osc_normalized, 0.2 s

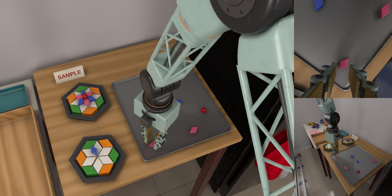R 645 66 59, 0 0 -100, -87 -49 0, 29. Camera 184 319 1026, 53 -25 -81, -38 -92 4

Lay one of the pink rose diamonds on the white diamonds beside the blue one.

[0.001, 0.001, -0.039, 0.002, 0.000, -0.036, 0.67]
